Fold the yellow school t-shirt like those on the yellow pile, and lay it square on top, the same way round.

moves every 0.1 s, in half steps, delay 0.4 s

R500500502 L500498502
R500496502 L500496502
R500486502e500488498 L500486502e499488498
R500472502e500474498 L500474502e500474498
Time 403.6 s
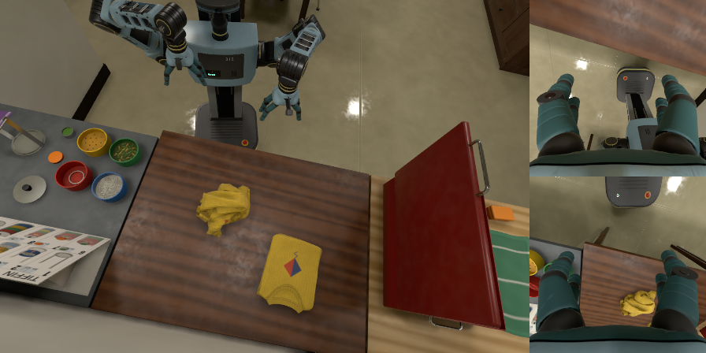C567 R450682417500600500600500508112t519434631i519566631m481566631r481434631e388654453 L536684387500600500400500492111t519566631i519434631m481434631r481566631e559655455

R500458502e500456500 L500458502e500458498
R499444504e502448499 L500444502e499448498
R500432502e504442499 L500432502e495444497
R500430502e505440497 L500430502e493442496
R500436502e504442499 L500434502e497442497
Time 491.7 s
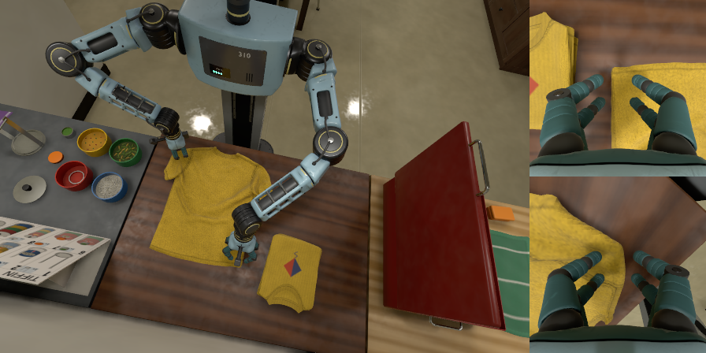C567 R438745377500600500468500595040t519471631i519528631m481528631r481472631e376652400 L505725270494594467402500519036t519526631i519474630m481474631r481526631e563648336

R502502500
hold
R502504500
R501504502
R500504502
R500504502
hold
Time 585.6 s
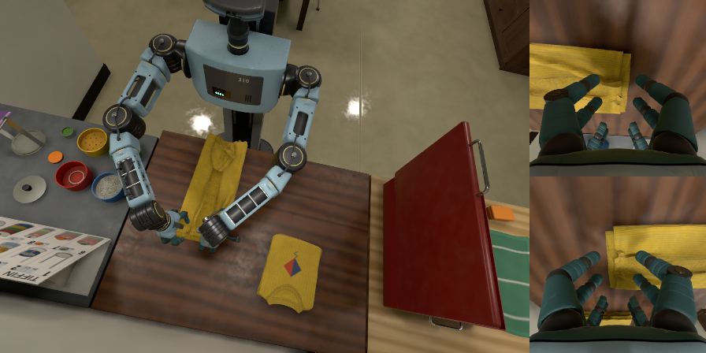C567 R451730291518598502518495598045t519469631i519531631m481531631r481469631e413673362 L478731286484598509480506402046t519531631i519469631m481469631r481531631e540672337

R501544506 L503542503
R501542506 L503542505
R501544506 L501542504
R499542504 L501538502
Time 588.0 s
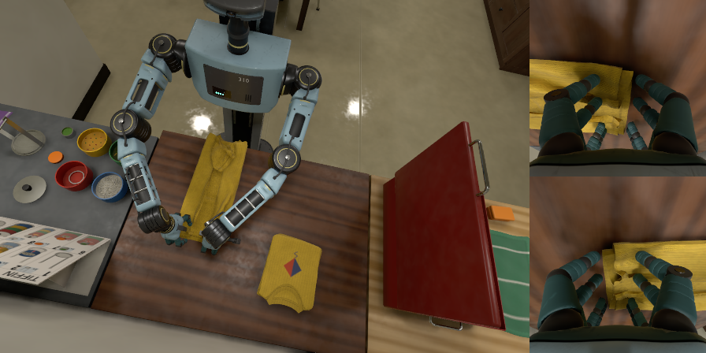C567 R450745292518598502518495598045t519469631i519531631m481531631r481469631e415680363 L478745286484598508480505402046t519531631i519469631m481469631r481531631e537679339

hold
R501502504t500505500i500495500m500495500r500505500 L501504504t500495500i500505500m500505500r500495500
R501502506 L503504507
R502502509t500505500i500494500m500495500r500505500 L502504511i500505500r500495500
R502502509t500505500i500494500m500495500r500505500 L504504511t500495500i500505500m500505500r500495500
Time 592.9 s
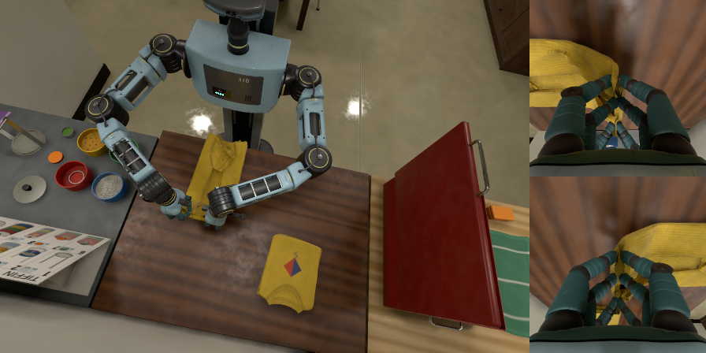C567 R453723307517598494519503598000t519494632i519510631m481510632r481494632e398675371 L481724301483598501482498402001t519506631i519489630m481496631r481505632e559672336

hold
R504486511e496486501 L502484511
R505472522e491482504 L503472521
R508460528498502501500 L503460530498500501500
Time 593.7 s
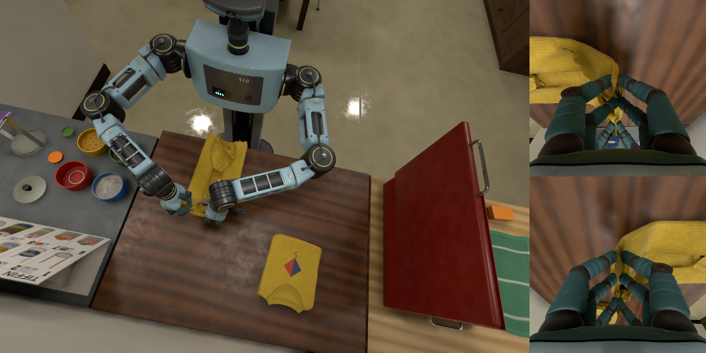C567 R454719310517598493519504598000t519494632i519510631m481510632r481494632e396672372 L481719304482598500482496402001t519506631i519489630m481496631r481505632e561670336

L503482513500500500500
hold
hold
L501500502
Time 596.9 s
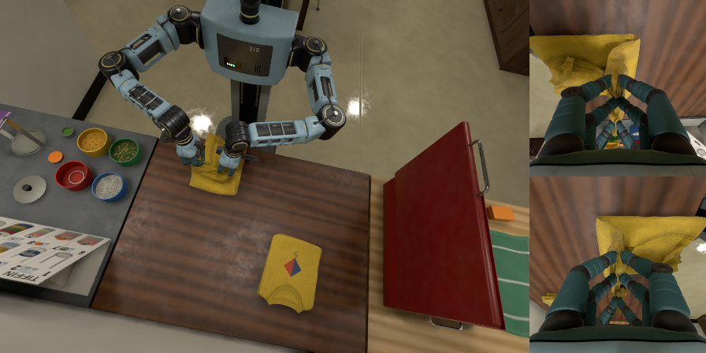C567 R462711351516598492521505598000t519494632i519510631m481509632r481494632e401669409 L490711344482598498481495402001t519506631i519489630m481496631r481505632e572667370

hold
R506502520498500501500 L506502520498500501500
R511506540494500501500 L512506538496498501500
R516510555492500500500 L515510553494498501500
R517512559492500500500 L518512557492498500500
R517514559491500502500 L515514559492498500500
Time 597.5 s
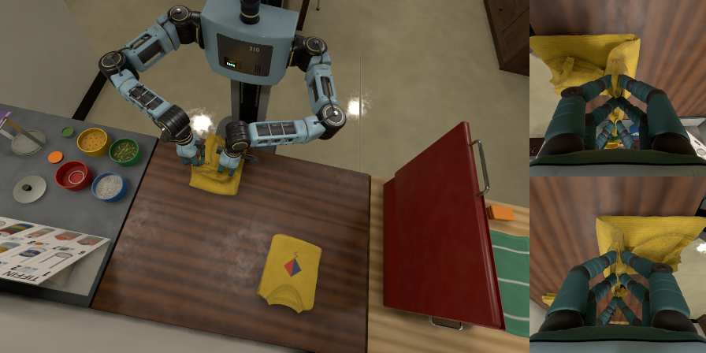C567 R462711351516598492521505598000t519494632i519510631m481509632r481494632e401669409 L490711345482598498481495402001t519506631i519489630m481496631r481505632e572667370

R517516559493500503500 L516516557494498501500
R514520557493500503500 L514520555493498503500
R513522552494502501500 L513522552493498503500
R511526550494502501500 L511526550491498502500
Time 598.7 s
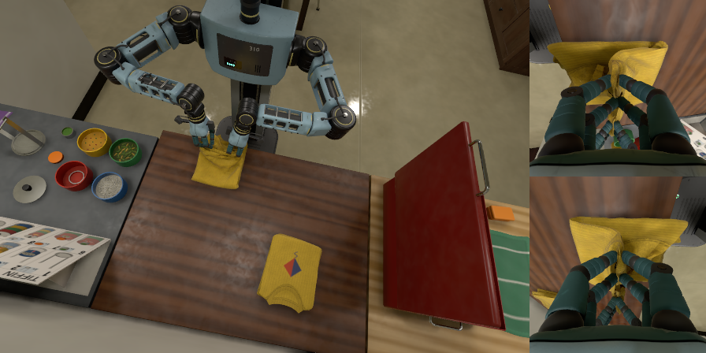C567 R468720374513597479522518596000t519494632i519510631m481509631r481494632e393674418 L495720367480597486485483403000t519506631i519489630m481496631r481505632e583671373

R508536535491502502500 L510536535494498501500
R508540535491502502500 L508540535492498500500
R508544535491502502500 L508546537491498502500
R506548534491500502500 L506550534491498502500
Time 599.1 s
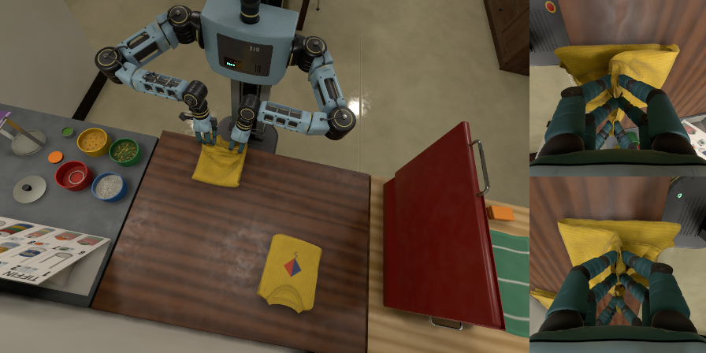C567 R470726380513596475522522595000t519494632i519510631m481509631r481494632e392677421 L496726373479596481485478404000t519506631i519489630m481496631r481505632e584674374

R506548534492500500500e502520511 L507548532491500502500
R504536526494500501500 L505534524494500501500
hold
hold
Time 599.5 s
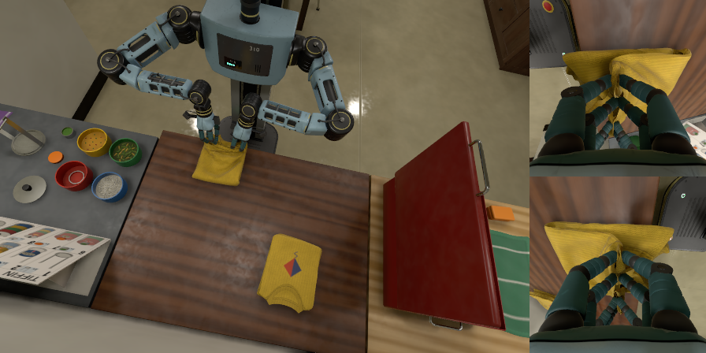C567 R471732385511595470523527594000t519494632i519510631m481509631r481494632e392680422 L498732378479595477486474404000t519506631i519489630m481496631r481505632e584678374

L501502502
hold
hold
hold
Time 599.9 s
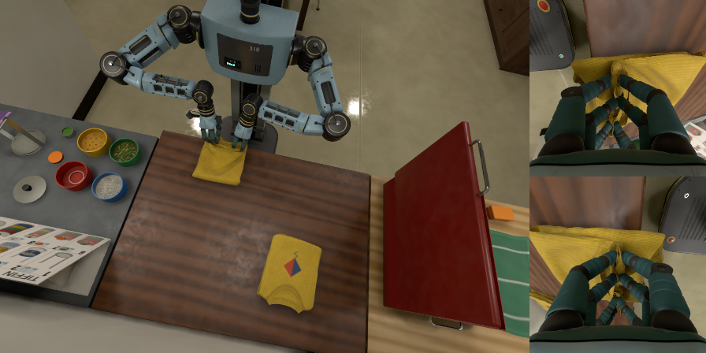C567 R472739389511594467523530592000t519494632i519510631m481509631r481494632e392683424 L499739382478594473487470405000t519506631i519489630m481496631r481505632e584681375

hold
R500500500 L500500500
hold
R500502500
L502500500
R500500502
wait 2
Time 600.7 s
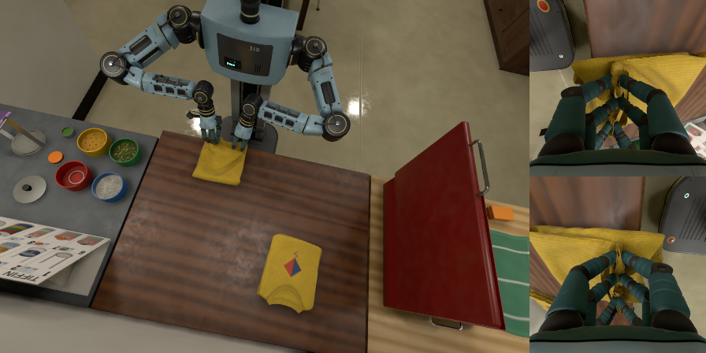C567 R472739389511594467523530592000t519494632i519510631m481509631r481494632e392683424 L499739382478594473487470405000t519506631i519489630m481496631r481505632e584682375

R501500502504500501500t500523485i500467478m500466477r500533475 L499500504502500499500t500477486i500533479m500531476r500467475
R503502505508500502500t500508493i500483490m500483489r500516488 L501502506505500495500t500492494i500517491m500513490r500485489e491494496
R504504507511500505500t500490499i500505499m500505499r500492498 L500504508508500494500t500510499i500496499m500490499r500509498e489492493
R504504509511498505500t500484500i500514501m500514500r500484499 L500504508510502492500t500517501i500488501m500482501r500518500
R504504509513498505500t500483501i500517502m500517501r500482500 L500504510510502492500t500517501i500485501m500483501
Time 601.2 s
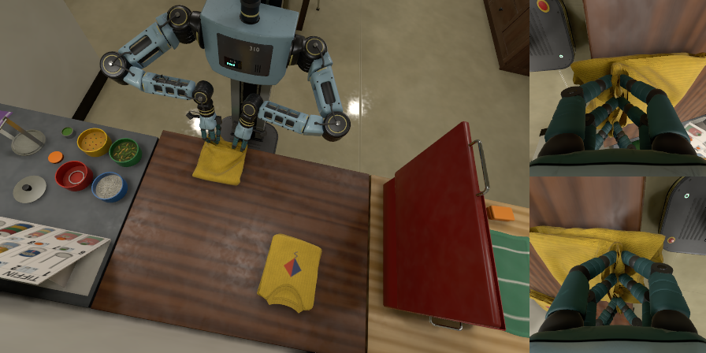C567 R471739389511594467523530593000t519494632i519510631m481509631r481494632e392683424 L499739382478594474487470405000t519506631i519489630m481496631r481505632e584682375

R504502509514498503500t500490501i500512501m500512501r500487501 L500504510510502492500
R504504509514498503500t500497500i500504500m500505500r500495500 L500504510510502492500t500503500i500495501m500495500
R504504509512498503500 L500504510510502492500t500499500i500499500
R505504513512500503500t500501500m500499500 L501504515512502493500i500501500
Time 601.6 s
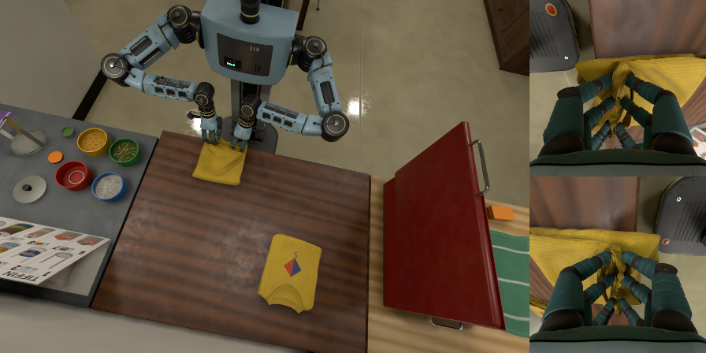C567 R472740390509596472522525594018t519482631i519516631m481516630r481485631e393683422 L499740383481596478485475404018t519518631i519484630m481485631r481515631e582681375

R506502520512500501500 L503502521512502494500
R506500526512500501500 L504502526511500496500
R506500528513498499500 L506502528511500496500
R505500530513498499500 L506502528511500496500
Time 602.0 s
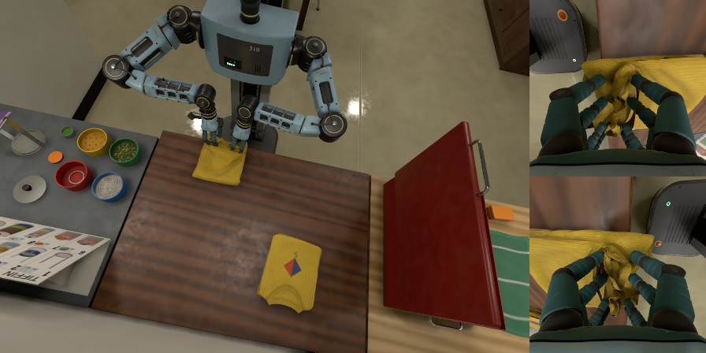C567 R472741391507598479521519596031t519476631i519524631m481524631r481476631e394683420 L499741385485598483483481403031t519524631i519476631m481477631r481523631e580681374

R506500528513498499500 L506500528513502497500
R506500528513498499500 L506500528513502497500
R506500528513498499500 L506500528513502497500
R506502528513498499500 L505500530511502496500
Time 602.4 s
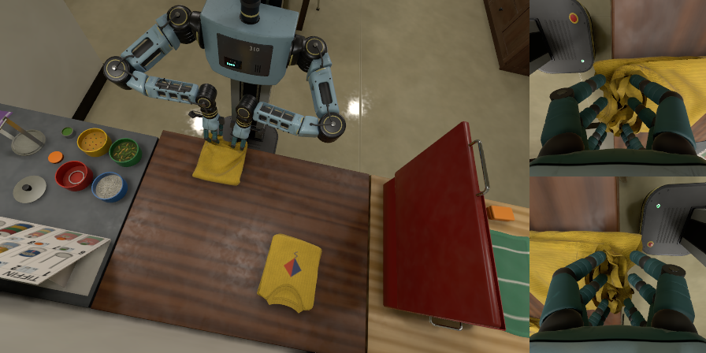C567 R473741395507599486521512597030t519477631i519524631m481523631r481477631e395684420 L499741388488599490483488402030t519523631i519477631m481477631r481523631e579681374

R506502528513500499500 L506500528511502496500
L503500521
R503500513
R501500506502500500500
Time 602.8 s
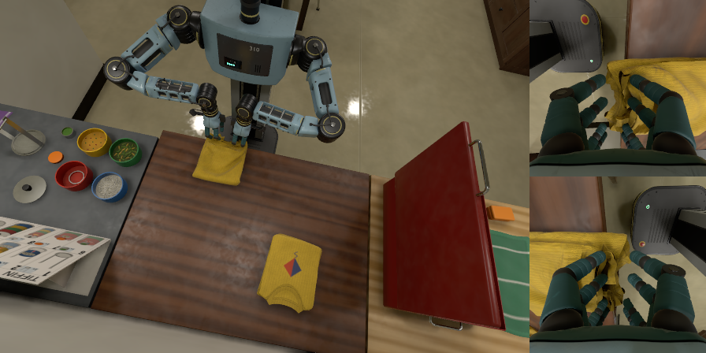C567 R474741399508599493520505598030t519477631i519524631m481523631r481477631e395684420 L500741393490599497482495402030t519523631i519477631m481477631r481523631e579682374

hold
hold
R502498500
R502498500
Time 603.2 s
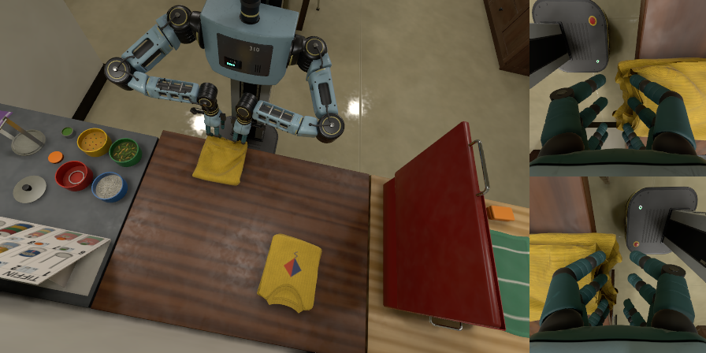C567 R475741402509600498520501598030t519477631i519524631m481523631r481477631e395685420 L501741396491600501481499402030t519523631i519477631m481477631r481523631e579683374

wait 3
R500490502e500488500 L501490502e500488500
R500472502e500472500 L501474502e500472500
R501452502e500454500 L501452502e500454500
R501438502e500442498 L501438502e500442500
R501430502e500438498 L500430500e500438498
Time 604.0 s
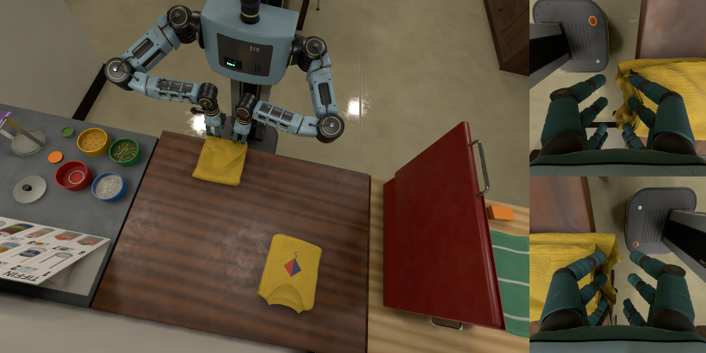C567 R475741402509600498520500598030t519477631i519524631m481523631r481477631e396685419 L501741396491600501481499402030t519523631i519477631m481477631r481523631e579683374

R501434502e500440498 L500434500e500440498
R500442500e500444500 L500442500e500444500
R500448500e500444500 L500446502e500446500
R500454502e500448502 L501454502e500448502
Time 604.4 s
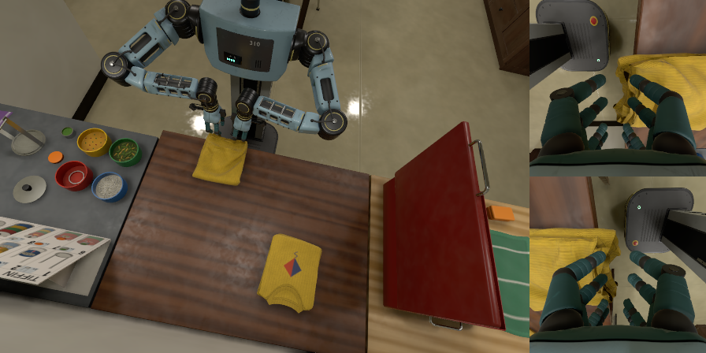C567 R475734402509600498520500598030t519477631i519524631m481523631r481477631e396679419 L501734396491600501481499402030t519523631i519477631m481477631r481523631e579677374

R501468502e501460502 L501468502e500460502
L501484502
hold
hold
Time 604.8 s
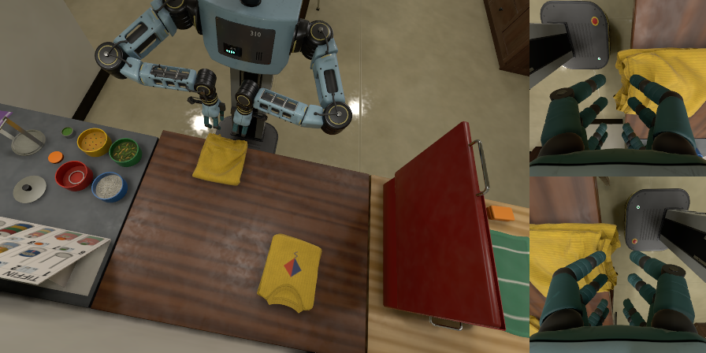C567 R475724402509600498520500598030t519477631i519524631m481523631r481477631e396669419 L501724396491600501481499402030t519523631i519477631m481477631r481523631e579668374

hold
hold
R500498500 L500498500
R499498498 L500498498 B498500500
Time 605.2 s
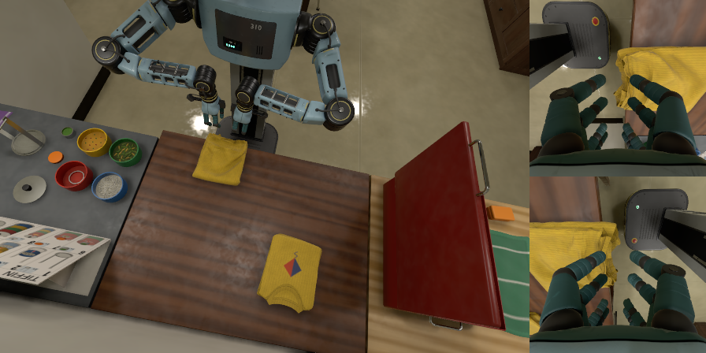C567 R475721402509600498520500598030t519477631i519524631m481523631r481477631e396664419 L501722396491600501481499402030t519523631i519477631m481477631r481523631e579663374

R499498494 L499498494 B497500500
R499498494 L500498492 B495500500
R498498489 L498498489 B494500500
R497500485 L497500487 B493500500
R498500483 L496500483 B492500500
R496500481 L496500481 B491500500
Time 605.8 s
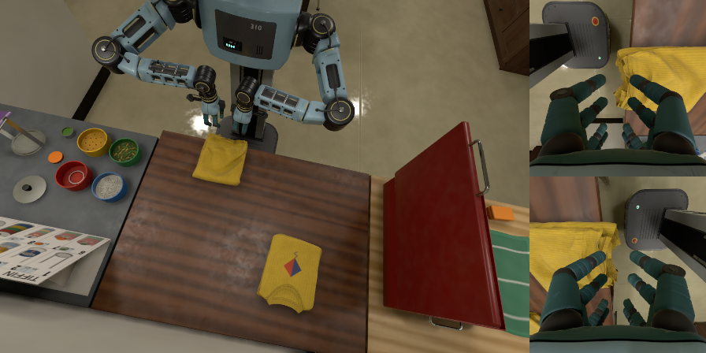C567 R475721402509600498520500598030t519477631i519524631m481523631r481477631e396664420 L501722396491600501481499402030t519523631i519477631m481477631r481523631e579663375

R497498479 L497498479 B490500500
R495498476 L495498476 B489500499
R496498472 L496498472 B488500499
R495500470 L495500470 B487500500
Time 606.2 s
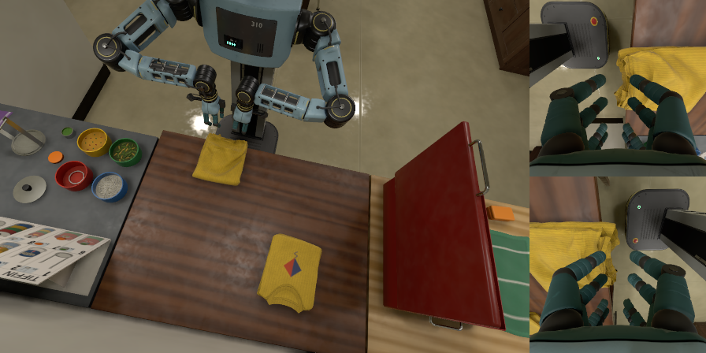C567 R475721403509600498520500598030t519477631i519524631m481523631r481477631e396664423 L501722396491600501481499402030t519523631i519477631m481477631r481523631e580662377

R495500468 L495500468 B487500500
R494498466 L494500466 B486500500
R494498464 L494498464 B485500500
R492498461 L492498463 B484500500
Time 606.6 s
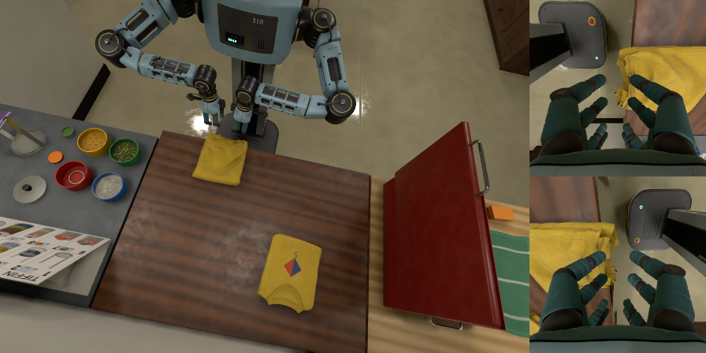C567 R475721403509600498520500598030t519477631i519524631m481523631r481477631e397663427 L501721397491600501481499402030t519523631i519477631m481477631r481523631e580662382

R492500461 L492498461 B483500499
R492500461 L493498459 B483500499
R493498459 L493498459 B483500500
R493498459 L493498457 B483500500
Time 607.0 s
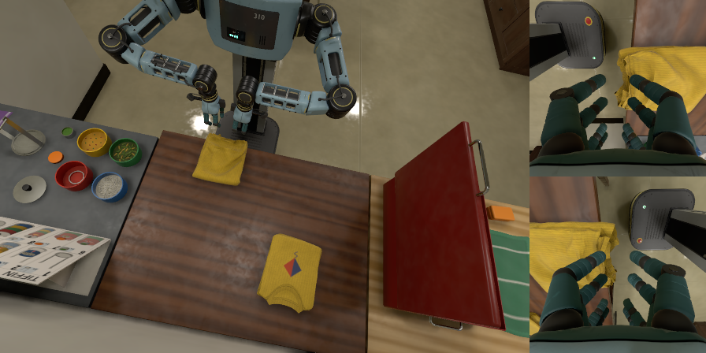C567 R475721403509600498520500598030t519477631i519524631m481523631r481477631e399663431 L501722397491600501481500402030t519523631i519477631m481477631r481523631e581661387

R491498457 L493500457 B482500500
R491498457 L491500457 B482500500
R491498457 L491498457 B482500500
R491498457 L491498457 B482500499
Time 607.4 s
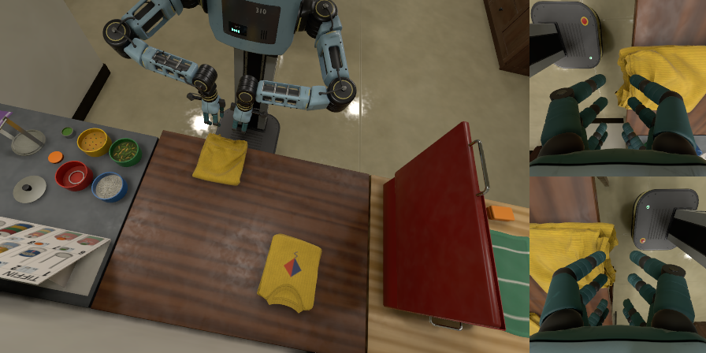C567 R475721404509600498520500598030t519477631i519524631m481523631r481477631e401662437 L501721397491600501480499402030t519523631i519477631m481477631r481523631e582661393

R491500457 L491498457 B482500499
R493500457 L493500457 B482500500
R493500459 L493500459 B483500500
R493498459 L493500459 B483500500
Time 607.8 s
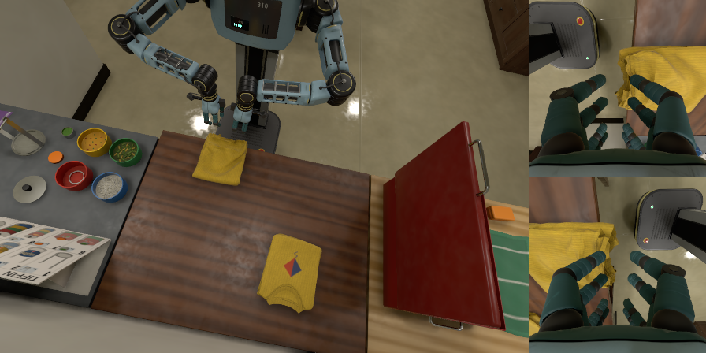C567 R475721404509600498520500598030t519477631i519524631m481523631r481477631e404662443 L501722397491600501481499402030t519523631i519477631m481477631r481523631e582660400

R493498459 L493498459 B484500499
R492498461 L492498461 B484500500
R494498464 L494498464 B485500500
R494498464 L494498464 B485500500
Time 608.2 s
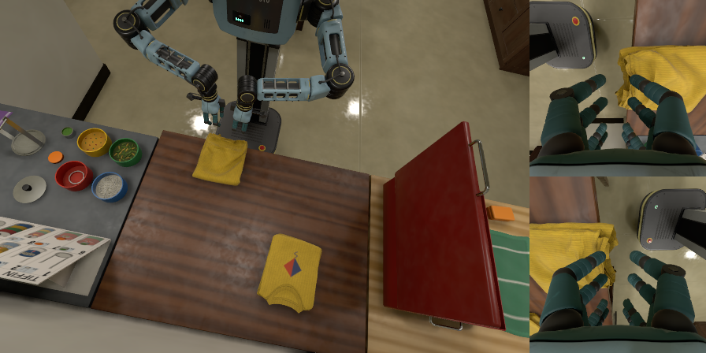C567 R475721404509600498520500598030t519477631i519524631m481523631r481477631e407662448 L501722397491600501480500402030t519523631i519477631m481477631r481523631e581660407

R494498466 L494498466 B486500499
R493500468 L493498468 B487500499
R495500470 L495500470 B488500500
R494500472 L494500472 B489500500
